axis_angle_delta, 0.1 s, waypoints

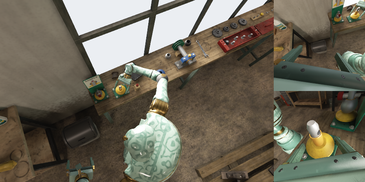R 402 -362 41, 8 83 -55, 100 -9 0, 99. L 375 223 359, 53 -40 -74, -82 -44 -35, 110. Base. Camera 142 48 1355, 9 -32 -94, -93 -38 4

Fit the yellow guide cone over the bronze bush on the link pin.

right position: 0.0 -0.1 0.0; rotation: 0.94 0.24 0.25 0.4
left position: 0.0 0.0 -0.1
base: 0.0 0.0 0.0
